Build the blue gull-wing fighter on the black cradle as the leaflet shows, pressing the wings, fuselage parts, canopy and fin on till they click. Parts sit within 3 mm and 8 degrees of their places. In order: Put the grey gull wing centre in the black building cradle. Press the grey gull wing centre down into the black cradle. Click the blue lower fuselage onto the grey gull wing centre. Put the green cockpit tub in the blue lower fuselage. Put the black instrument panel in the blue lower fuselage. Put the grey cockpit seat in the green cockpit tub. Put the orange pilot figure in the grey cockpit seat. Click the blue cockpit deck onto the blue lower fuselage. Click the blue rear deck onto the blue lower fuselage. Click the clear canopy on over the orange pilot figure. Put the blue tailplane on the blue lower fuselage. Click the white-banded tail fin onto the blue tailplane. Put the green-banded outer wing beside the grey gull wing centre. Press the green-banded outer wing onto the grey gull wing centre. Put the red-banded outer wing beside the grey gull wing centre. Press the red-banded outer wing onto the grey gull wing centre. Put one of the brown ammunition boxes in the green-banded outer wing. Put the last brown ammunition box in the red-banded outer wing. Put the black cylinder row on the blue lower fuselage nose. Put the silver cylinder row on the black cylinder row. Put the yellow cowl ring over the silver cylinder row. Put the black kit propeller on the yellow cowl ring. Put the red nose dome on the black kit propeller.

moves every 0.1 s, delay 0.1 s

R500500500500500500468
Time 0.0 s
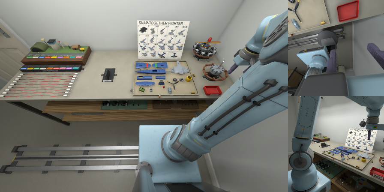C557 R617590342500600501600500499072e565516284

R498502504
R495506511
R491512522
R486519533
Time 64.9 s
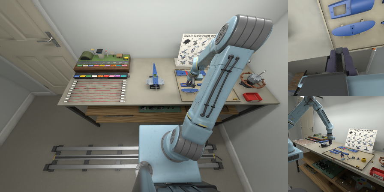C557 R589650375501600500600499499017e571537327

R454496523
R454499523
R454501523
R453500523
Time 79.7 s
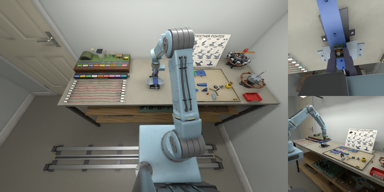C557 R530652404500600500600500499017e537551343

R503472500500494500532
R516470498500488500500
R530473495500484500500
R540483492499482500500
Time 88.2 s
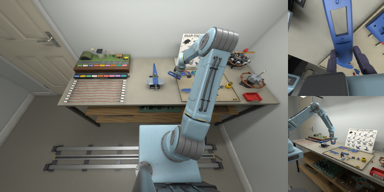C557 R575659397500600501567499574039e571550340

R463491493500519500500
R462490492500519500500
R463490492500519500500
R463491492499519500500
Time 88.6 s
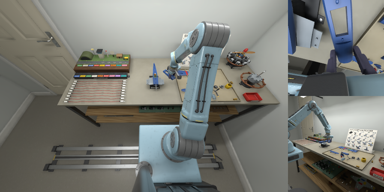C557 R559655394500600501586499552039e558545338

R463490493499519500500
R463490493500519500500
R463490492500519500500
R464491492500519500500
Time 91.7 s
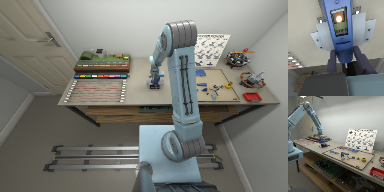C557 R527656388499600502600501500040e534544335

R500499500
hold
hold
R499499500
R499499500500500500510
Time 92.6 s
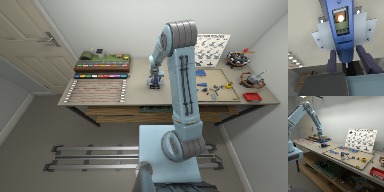C557 R526656388499600502600501500048e533544335

hold
hold
hold
R500493500
R500486500500499500500
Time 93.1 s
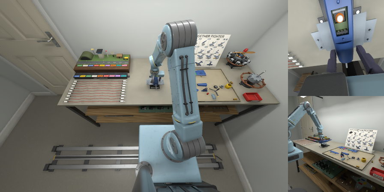C557 R527656388499600502600501499048e533543335

R502477500500497500500
R507474500500493500491
R522480500500488500500
R537492500500484500500
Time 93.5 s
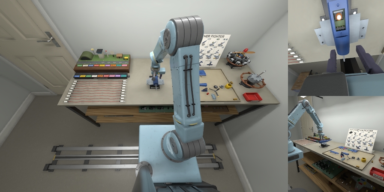C557 R529646388499600502600501507039e538538330

R546502501500482500500
R548508501499482500500
R548511501500482499500
R549512501500481499500
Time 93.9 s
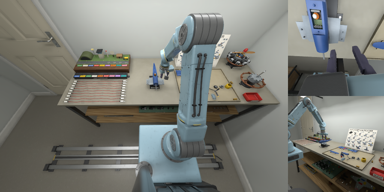C557 R551648388500600501593500537039e552539332

R549511500500481500500
R549511501500482500500
R548511501500482500500
R548510501500482500500
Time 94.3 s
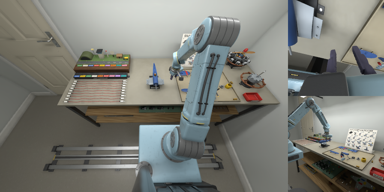C557 R572653388500600501579500561039e567542334

R548510500500482500500
R548511501500482500500
R549511501500482500500
R549511501501481500500
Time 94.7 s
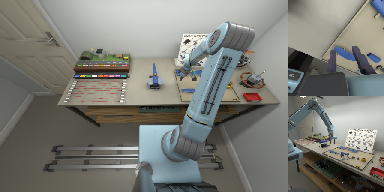C557 R593658388500600500559500580039e583548333

R549511500501481500500
R548511500500482500500
R548511501500482499500
R548510501500482499500
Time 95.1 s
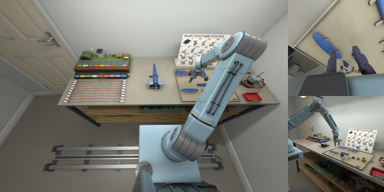C557 R612662387500600500538500593039e598555332

R548510501500482500500
R548512500500482500500
R543512500500484500500
R537511500500486500500
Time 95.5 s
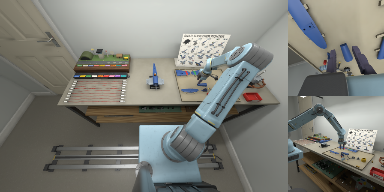C557 R634667387500600500509500600039e610565330

R528512500501491500500
R517511501
R507507501500499500500
R502504500
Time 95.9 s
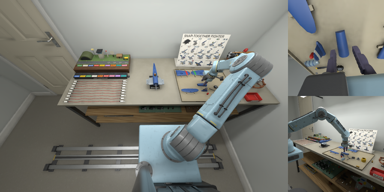C557 R643672387500600500500500600039e616572329

hold
hold
hold
R500504500
R500509500500500499500
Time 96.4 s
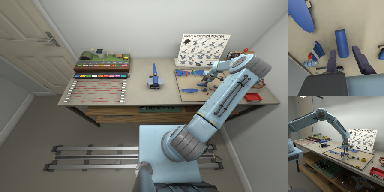C557 R643673387500600500500500600039e616572329

R500512500
R499512500
R500510501
R500506501
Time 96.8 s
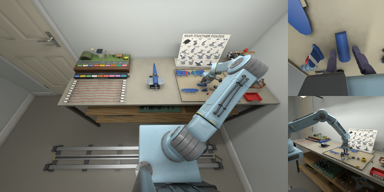C557 R643678387501600500500500600039e616575331

hold
R500501500
R500501500500500500461
hold
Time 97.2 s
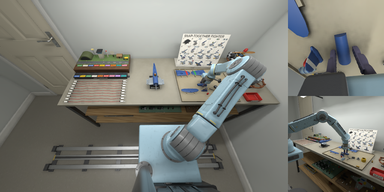C557 R643678388501600500500500600039e616576331

hold
hold
hold
hold
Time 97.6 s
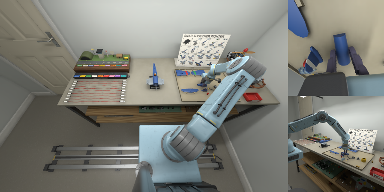C557 R643678387501600500500500600030e616576331

R500499500
R500496500
R500492500
R500487500
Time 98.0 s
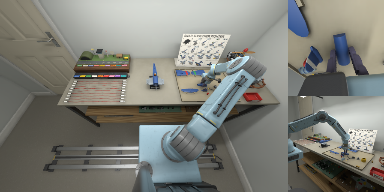C557 R643677387501600500500500600030e616575331

R500484500
R500485500
R500491500
R500496500
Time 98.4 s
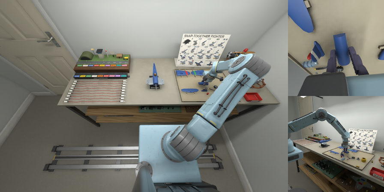C557 R643671387501600500500500600030e615571329

R500498500
hold
hold
R493499502500503500500
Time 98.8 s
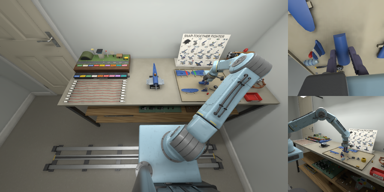C557 R643671387501600500500500600030e615571329

R483497505500507500500
R470494509500512500500
R460493511500515500500
R454491513500517500500
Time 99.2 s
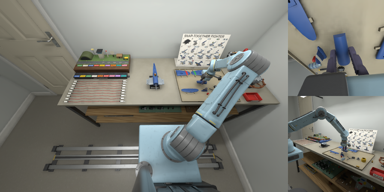C557 R634669390501600500514500599030e608566333

R453491512500518500500
R454491513500518500500
R453491513500519501500
R453491513500518501500
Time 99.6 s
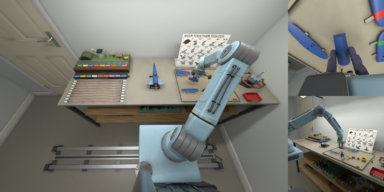C557 R611665397500600500543500590030e595560338

R453491513500518500500
R453491513500518500500
R453491513499519500500
R453490513500519500500
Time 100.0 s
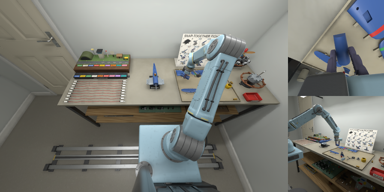C557 R593661402500600500564500577030e580557343

R453491513500518500500
R453491512500518501500
R454491513500518500500
R454491513500518500500
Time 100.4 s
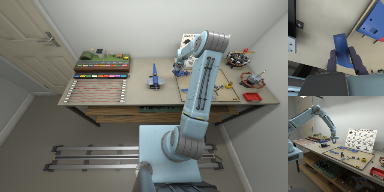C557 R573657408500600501582500557030e565555345

R453491513499518500500
R454492513499518500500
R453492513500518500500
R453491512500518500500
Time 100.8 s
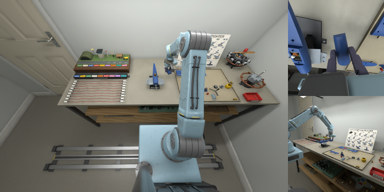C557 R553653414500600500595500532030e551557348

R454491512500518501500
R458493512500517501500
R463495511500515500500
R475502507500509500500
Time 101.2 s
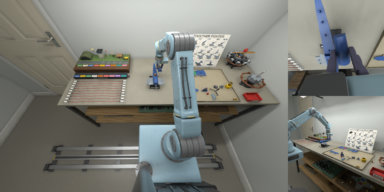C557 R534650420499600501600501506030e538560349

R487509503
R496508501
R499504500500500500500
hold
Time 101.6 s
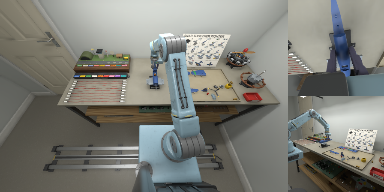C557 R528652422499600501600501501030e536562351

hold
hold
R500501500
R500503500
R500504500
